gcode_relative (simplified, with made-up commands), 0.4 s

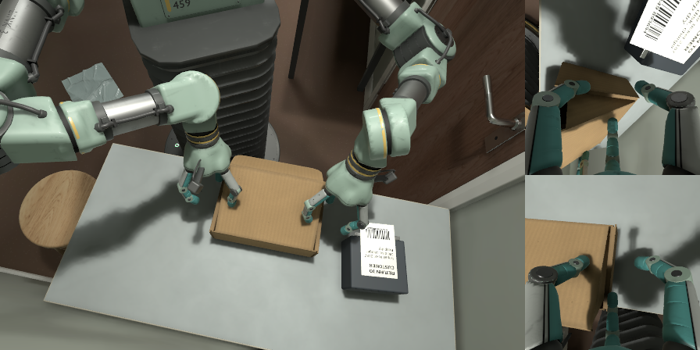R 439 -88 900, 36 -6 -93, -77 -59 -26, 73, tips 0 -46 147, 38 22 146, -38 22 146. L 566 130 902, 24 -28 -93, 90 43 10, 74, tips 0 45 147, 39 -22 146, -40 -23 147. Base. Camera 675 -84 1534, -35 16 -92, 32 95 4

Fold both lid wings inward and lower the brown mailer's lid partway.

T1 G91 G1 X-10.6 Y2.1 Z64.2 A-0.3 B0.1 C0.5 S63.4
T1 M100 (thumb) 0.0 4.9 0.1
T1 M100 (index) -4.2 -3.3 0.0
T1 M100 (middle) 3.8 -3.5 -0.6
T2 G91 G1 X30.2 Y-22.7 Z34.9 A-0.2 B0.1 C0.6 S71.2
T2 M100 (middle) 1.4 0.8 0.1
